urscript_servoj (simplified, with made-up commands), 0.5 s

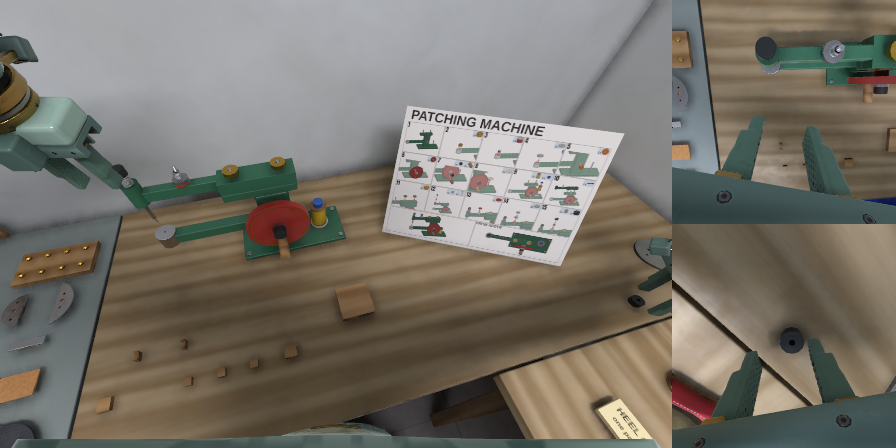R joints 49 73 -69 56 114 -75 -74, 374 -648 41, -1 0 -100, 97 -25 0, 44. L joints 105 72 -87 120 126 -111 83, 428 336 322, 21 0 -98, 0 -100 0, 37. Torso joints 374. Base. Head 0 52. Camera 129 0 604, 61 0 -79, 0 -100 0
right: servoj([0.8545, 1.2765, -1.2023, 0.9845, 1.9846, -1.3100, -1.2925])
right: rq_move(152)
left: servoj([1.8364, 1.2601, -1.5236, 2.0926, 2.1966, -1.9308, 1.4566])
left: rq_move(168)
set_torso([0.374])
set_base([0.000, 0.000, 0.0000])
set_head([-0.0003, 0.9091])

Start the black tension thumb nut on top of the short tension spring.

right: servoj([0.8538, 1.2057, -1.1948, 0.8811, 1.9752, -1.2991, -1.3387])
left: servoj([1.8371, 1.2611, -1.5234, 2.0944, 2.1972, -1.9312, 1.4575])
